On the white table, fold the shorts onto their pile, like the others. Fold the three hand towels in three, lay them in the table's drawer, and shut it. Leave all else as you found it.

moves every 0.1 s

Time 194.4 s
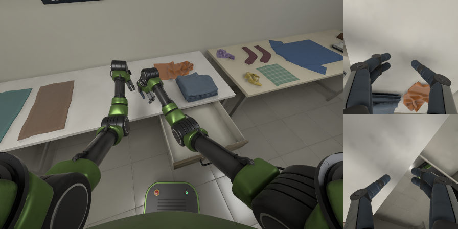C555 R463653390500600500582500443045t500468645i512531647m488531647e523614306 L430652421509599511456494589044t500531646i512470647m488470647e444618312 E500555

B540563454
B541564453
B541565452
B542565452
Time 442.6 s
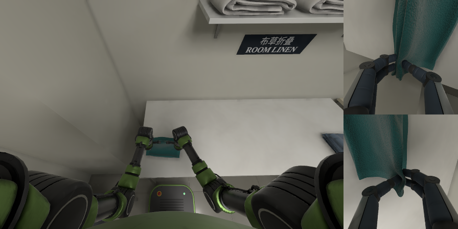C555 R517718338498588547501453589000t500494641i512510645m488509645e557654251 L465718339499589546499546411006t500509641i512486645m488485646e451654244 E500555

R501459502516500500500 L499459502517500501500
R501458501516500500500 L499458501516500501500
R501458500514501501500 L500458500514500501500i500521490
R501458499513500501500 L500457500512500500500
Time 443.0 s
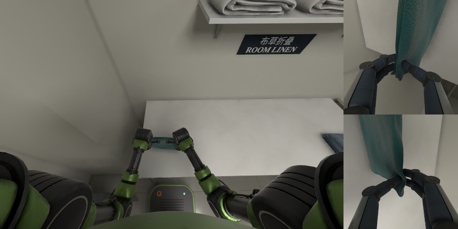C555 R517705339497580561501439580000t500495641i512510645m488510645e560654244 L465705340498580560499560420006t500508641i512486646m488485646e449654235 E500555

R501460499511500500500 L499460499511500500500
R501465499509500500500 L499464499509500500500
R501471499507500500500 L499471499508500501500
R501478500505501500500 L500478500
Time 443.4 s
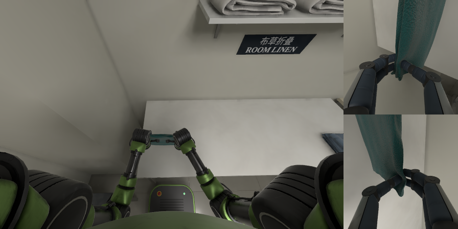C555 R517694339497573569501431573000t500495641i512510645m488510645e562654240 L465694340498573568498568427005t500508641i512486646m488484646e448654231 E500555

R501487499 L500487500
L500493500502500500500
R501498499501500500500
L499499499
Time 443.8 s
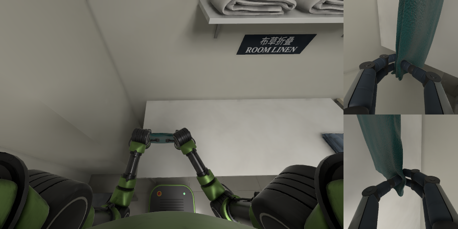C555 R517690339497571570502430571000t500495641i512510645m488510645e562654240 L465690340498571570498570429005t500508641i512486646m488484646e448654230 E500555

L499500499
hold
hold
hold
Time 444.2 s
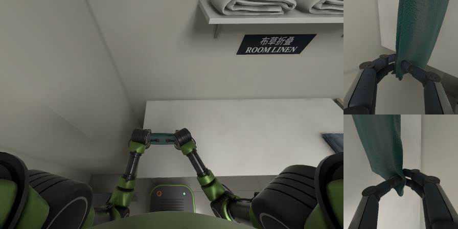C555 R517690339497571571502429571000t500495641i512510645m488510645e563654240 L465690340498571570498570429005t500508641i512486646m488484646e448654230 E500555

hold
hold
hold
hold
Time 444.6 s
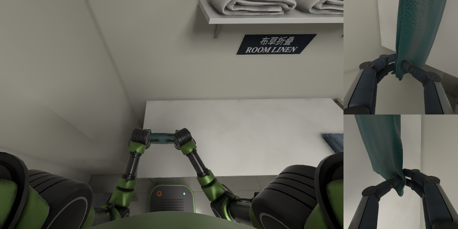C555 R517690339497571571502429571000t500495641i512510645m488510645e563654239 L465690340498571570498570429005t500508641i512486646m488484646e448654230 E500555

hold
hold
hold
hold
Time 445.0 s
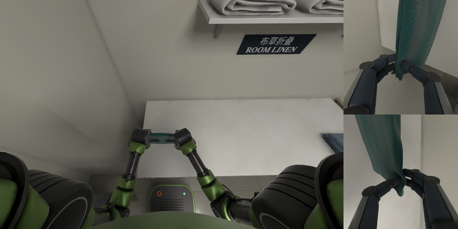C555 R517690339497571571502429571000t500495641i512510645m488510645e563654239 L465690340498571570498570429005t500508641i512486646m488484646e448654230 E500555

hold
hold
hold
hold
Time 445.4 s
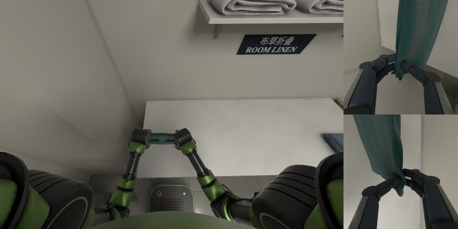C555 R517690339497571571502429571000t500495641i512510645m488510645e563654239 L465690340498571570498570429005t500508641i512486646m488484646e448654230 E500555

hold
hold
hold
hold
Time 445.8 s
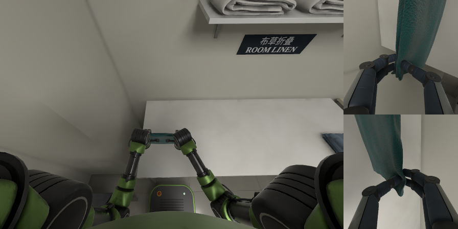C555 R517690339497571571502429571000t500495641i512510645m488510645e563654239 L465690340498571570498570429005t500508641i512486646m488484646e448654230 E500555

hold
hold
hold
hold
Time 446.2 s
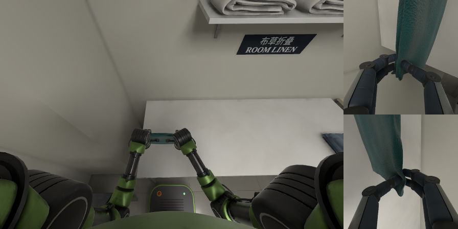C555 R517690339497571571502429571000t500495641i512510645m488510645e563654239 L465690340498571570498570429005t500508641i512486646m488484646e448654230 E500555

hold
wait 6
B500498500
B499495500
B498492500
